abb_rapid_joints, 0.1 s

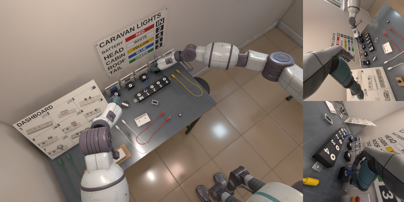R joints 91 21 -83 62 101 -24 -75, 950 51 857, 58 13 -80, 5 98 19, 0, tips 23 44 134, 30 67 137, 9 56 78. L joints 49 68 -7 108 81 -66 -56, 709 484 1124, 52 25 -81, -43 90 0, 119, tips 21 14 152, 30 -130 154, 6 -130 154. Torso joints 481. Base. Camera 366 461 1911, 34 -22 -92, -53 -85 0
T_ROB_R: MoveAbsJ [90.8,21.3,-83.4,62.0,101.0,-24.1,-74.7], vmax, fine, tool0;
T_ROB_R: g_MoveTo 0.0;
T_ROB_R: Set_thumb [23.0,43.6,134.2];
T_ROB_R: Set_index [29.8,67.3,137.2];
T_ROB_R: Set_middle [8.8,56.4,78.1];
T_ROB_L: MoveAbsJ [48.7,68.3,-6.9,107.9,81.1,-65.7,-55.6], vmax, fine, tool0;
T_ROB_L: g_MoveTo 119.0;
T_ROB_L: Set_thumb [21.4,13.6,151.9];
T_ROB_L: Set_index [29.9,-129.6,153.6];
T_ROB_L: Set_middle [5.7,-130.1,154.5];
Set_torso [481.4];
Set_base [0.0,0.0,0.0];

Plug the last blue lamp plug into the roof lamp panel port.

T_ROB_R: MoveAbsJ [90.5,21.2,-83.4,61.6,101.1,-24.1,-75.1], vmax, fine, tool0;
T_ROB_R: g_MoveTo 0.5;
T_ROB_R: Set_thumb [25.2,57.7,127.2];
T_ROB_R: Set_index [30.2,53.2,128.3];
T_ROB_R: Set_middle [8.8,56.4,78.2];
T_ROB_L: MoveAbsJ [48.9,68.2,-7.1,107.8,81.1,-65.8,-55.6], vmax, fine, tool0;
T_ROB_L: Set_thumb [21.4,13.5,151.9];
Set_base [0.1,0.0,0.0];
